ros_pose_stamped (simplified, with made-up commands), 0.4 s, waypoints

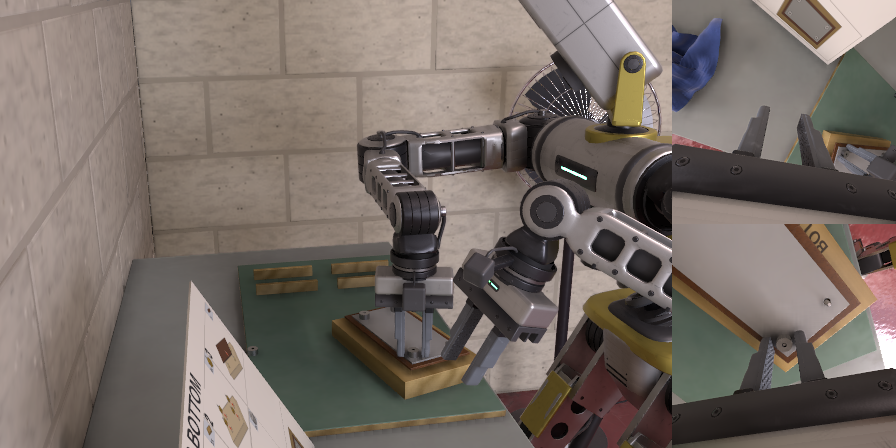R 384 49 66, 0 1 -100, -94 33 0, 25. L 404 281 165, 39 -17 -90, 23 -93 28, 33. Base. Camera 718 1004 585, -21 -93 -31, -97 23 -2
right_pose: {position: {x: 0.3842, y: 0.0494, z: 0.0664}, orientation: {x: -0.580, y: 0.815, z: 0.003, w: 0.001}}
right_gripper: {position: 0.0252}
left_pose: {position: {x: 0.4041, y: 0.2809, z: 0.1650}, orientation: {x: 0.965, y: 0.141, z: 0.187, w: 0.116}}
left_gripper: {position: 0.0333}
base: {forward: 0.0000, left: 0.0000, turn_left: 0.000}

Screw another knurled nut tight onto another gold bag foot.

right_pose: {position: {x: 0.3842, y: 0.0494, z: 0.0660}, orientation: {x: -0.596, y: 0.803, z: 0.003, w: 0.001}}
right_gripper: {position: 0.0002}
left_pose: {position: {x: 0.4040, y: 0.2807, z: 0.1652}, orientation: {x: 0.965, y: 0.141, z: 0.187, w: 0.116}}
